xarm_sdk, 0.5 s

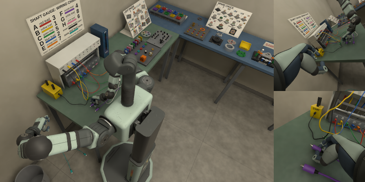R 418 -46 872, 6 54 -84, 99 -13 -1, 2, tips 14 27 90, 15 48 91, 5 37 60, -8 34 53. L 394 302 1102, 5 -41 -91, -67 66 -34, 14, tips 14 -21 90, 14 -58 91, 6 -37 62, -8 -34 55. Base. Camera -255 452 2106, 31 -54 -79, -81 -59 8
right.set_servo_cartesian([417.7, -45.9, 871.9, -179.1, -32.6, 81.9])
right.set_gripper_position(26)
right.move_thumb(14.4, 27.5, 89.8)
right.move_index(15.3, 48.4, 91.0)
right.move_middle(5.3, 36.6, 59.9)
right.move_ring(-8.4, 33.8, 53.1)
left.set_servo_cartesian([393.7, 301.7, 1101.8, -159.7, -14.2, -140.0])
left.set_gripper_position(143)
left.move_thumb(13.8, -21.2, 90.2)
left.move_index(14.1, -57.6, 91.5)
left.move_middle(5.6, -37.0, 61.9)
left.move_ring(-8.4, -33.6, 55.5)
base.move(0.0, 0.0, 0.0)

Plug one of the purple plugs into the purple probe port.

right.set_servo_cartesian([417.5, -45.6, 891.8, -179.2, -32.7, 81.9])
right.set_gripper_position(0)
right.move_thumb(15.3, 36.9, 85.8)
right.move_index(17.1, 39.3, 85.8)
right.move_middle(5.3, 36.7, 54.7)
right.move_ring(-8.3, 33.8, 49.8)
left.set_servo_cartesian([393.4, 301.6, 1101.8, -159.6, -14.3, -140.0])
left.set_gripper_position(141)
left.move_thumb(13.9, -21.3, 90.3)
left.move_index(14.3, -58.3, 91.4)
left.move_middle(5.6, -36.4, 61.6)
left.move_ring(-8.6, -33.7, 55.7)
base.move(0.0, -0.1, 0.0)
